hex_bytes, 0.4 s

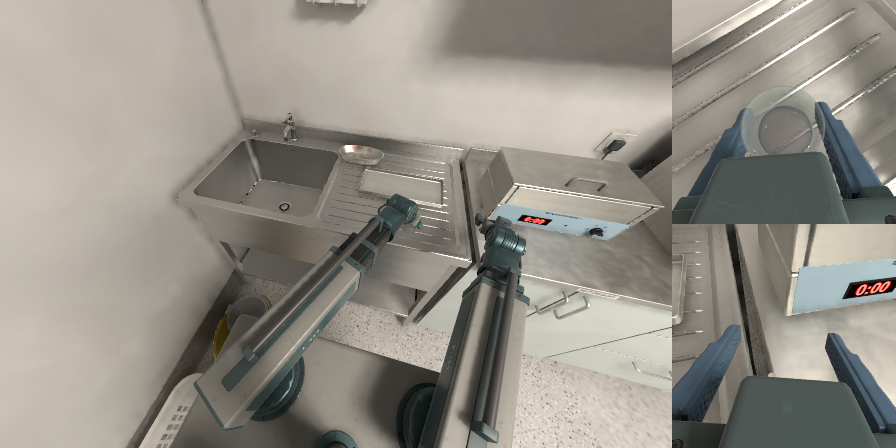R 524 576 482, 47 50 73, 84 0 -55, 80. L 284 643 540, 43 78 45, 71 1 -70, 57. Camera 677, 0 77 63, 100 0 0

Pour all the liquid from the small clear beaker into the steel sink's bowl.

87A80B7BE8008008000008547F578F80080080055F
